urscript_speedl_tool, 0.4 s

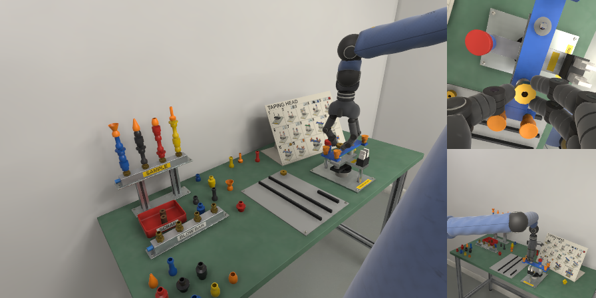R 431 471 949, 0 100 0, 76 0 -65, 17, tips 0 -19 176, 15 21 178, -15 21 178. Base. Camera 1495, -3 44 90, 100 7 0

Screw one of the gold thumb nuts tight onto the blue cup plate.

speedl(in_tool([0.000, 0.000, 0.012, 0.00, 0.00, 0.00]), a=5)
rq_move(251)
set_thumb([0.000, 0.000, 0.000])
set_index([0.000, 0.000, 0.000])
set_middle([0.000, 0.000, 0.000])
set_base([0.000, 0.000, 0.000])
